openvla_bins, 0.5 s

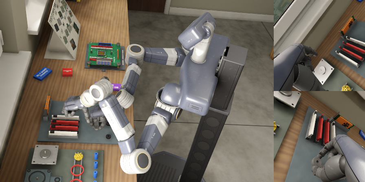R -192 172 1631, -11 74 66, -97 -22 9, 8, tips 16 32 124, 15 64 126, 7 45 63, -10 43 56, -22 42 51. L -256 105 1420, -12 74 66, 93 31 -19, 72, tips 15 13 123, 15 -106 123, 6 -43 74, -10 -40 66, -21 -39 59. Base. Camera 1293, 11 -74 -66

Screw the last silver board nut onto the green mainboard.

138 46 164 128 126 127 0 128 128 128 128 128 128 128 128 128 128 128 128 128 128 128 128 128 128 128 128 128 192 128 128 128 128 128 128 128 128 128 128 128 128 128 128 128 128 128 128
